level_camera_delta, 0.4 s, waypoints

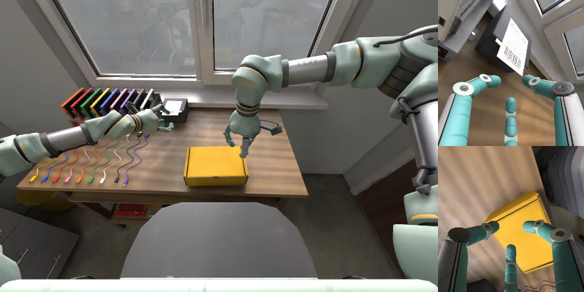R 75 407 349, 0 100 0, -85 0 -53, 44, tips 0 -30 147, 26 15 146, -26 15 146. L -230 448 539, 38 53 76, 23 -85 47, 40, tips 0 29 147, 24 -14 146, -24 -14 146. Base. Head 0 49. Camera 536, 0 76 65, 100 0 0

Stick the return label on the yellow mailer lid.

R500500501501500500501t500500500i500500500m501500499 L502514551500498500490t500494500i496502500m504503500 B500500500
